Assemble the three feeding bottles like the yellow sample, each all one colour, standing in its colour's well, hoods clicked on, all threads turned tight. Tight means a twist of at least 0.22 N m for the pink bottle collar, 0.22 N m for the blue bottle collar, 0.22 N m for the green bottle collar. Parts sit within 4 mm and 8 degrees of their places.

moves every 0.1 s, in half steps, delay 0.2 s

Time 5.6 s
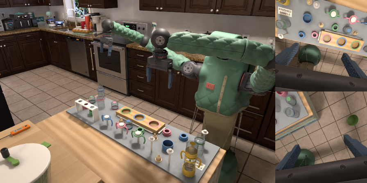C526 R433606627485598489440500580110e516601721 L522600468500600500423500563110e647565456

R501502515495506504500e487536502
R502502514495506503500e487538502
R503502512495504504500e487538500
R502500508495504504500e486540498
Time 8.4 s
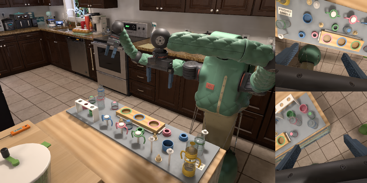C526 R445606603469591472448508585110e497637708 L522600468500600500423500563110e647565456

R598536408506488484500e473488453
R587532427506490486500e477490462
R582530440507492488500e479492466
R582530449507492488500e481492465
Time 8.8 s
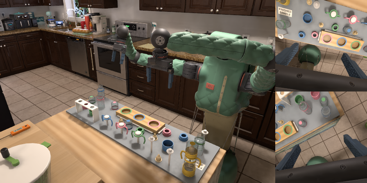C526 R461612587479594474443509581110e492635701 L522601468500600500423500563110e647565456

R580528455509494487500e482488467
R575524462510494489500e484484466
R573522467511494490500e484484468
R569522473509494491500e488488475
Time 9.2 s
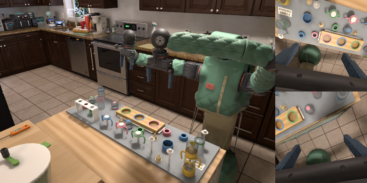C526 R477619576488597479439509579110e488632695 L522600468500600500423500564110e647565456

R565520478510496493500e488486475
R561518484510496493500e491484476
R556516487510496493500e491484478
R553516490509498496500e492486479
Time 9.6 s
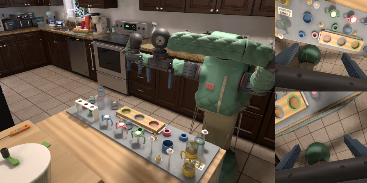C526 R491624571494599487437506577110e486629689 L522600468500600500423500563110e647565456

R548514493509498496500e492488479
R542512495507498497500e493492481
R538510495507498497500e494490483
R534508497507498497500e495490485
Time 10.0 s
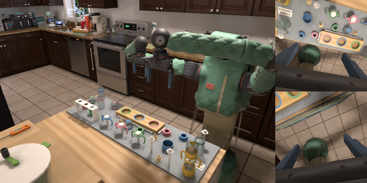C526 R501628569497600493436504576110e485625685 L522600468500600500423500563110e647565456

R530506499505498497500e496494487
R524504499505500497500e495496489
R520502499e497496493
R516502501502500499500
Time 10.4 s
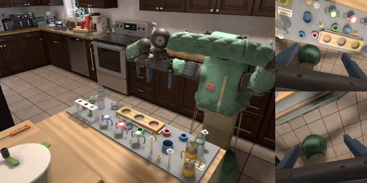C526 R507631568499600498435501576110e484623683 L522600468500600500423500563110e647565456

R512500501
R509498500502500499500
hold
hold
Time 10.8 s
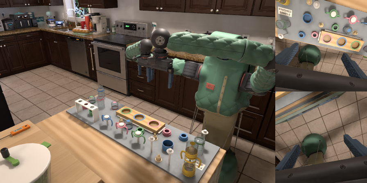C526 R510632568500600499435501576110e484622682 L522600468500600500423500563110e647565456

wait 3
R505494502
hold
R504494500
hold
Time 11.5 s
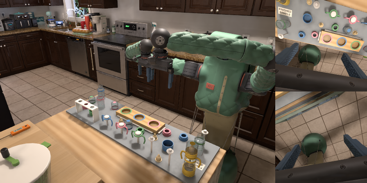C526 R510631568500600500435500576110e484622682 L522600468500600500423500563110e647565456

hold
R490496498 L507510492500498500500
R475494494 L514524482500494500500
R453496489 L523546469501488502500
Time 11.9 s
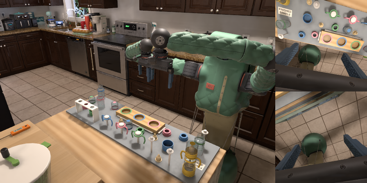C526 R510631568500600500435500576110e484622682 L522601468500600500423500563110e647565456

R432498484501500502464 L529560459501482502464
R415502481 L536574450500478500500e524532466
R406506481 L538584444500478500500e524532466
R405508482 L538584446500478500500
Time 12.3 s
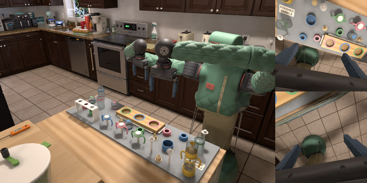C526 R498631565500600500435500576110e483623681 L526612461500600500417500555108e652569450

R404510480e492500479 L538584446500476500500
R401512479 L539586443498476501500
R399510480 L539588443500476500500
R401510479 L539582443500478500500e519540471
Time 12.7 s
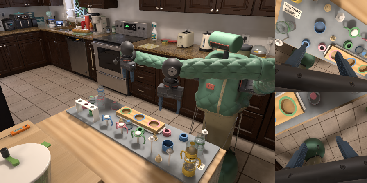C526 R477634561501600500435500576074e482624679 L534631449500600500408500540074e660574443

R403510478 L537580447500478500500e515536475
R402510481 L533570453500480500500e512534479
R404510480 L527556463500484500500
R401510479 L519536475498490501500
